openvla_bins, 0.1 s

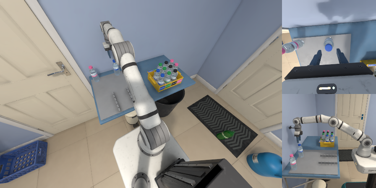R -250 -344 845, -3 55 84, 89 -36 27, 50. Base. Camera 692, 0 -60 -80

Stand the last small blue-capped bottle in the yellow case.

128 129 130 128 128 128 117 128 128 128
